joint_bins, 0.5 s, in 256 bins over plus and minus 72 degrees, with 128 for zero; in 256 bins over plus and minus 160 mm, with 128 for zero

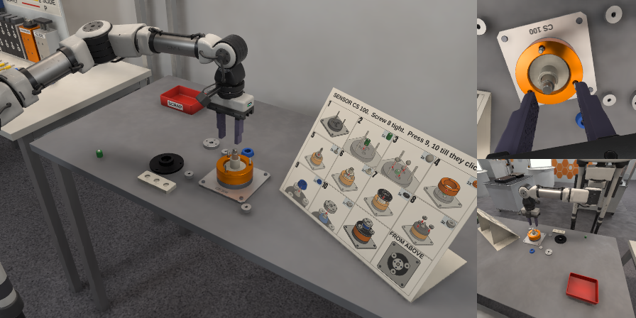R joints 1 103 90 82 -103 -93 -83, 668 -391 143, -1 0 -100, -1 100 0, 39. Torso joints 662. Base. Camera -76 -910 693, 69 46 -57, 55 -83 0

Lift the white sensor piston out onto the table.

130 120 135 128 135 136 127 91 129 128 128 128
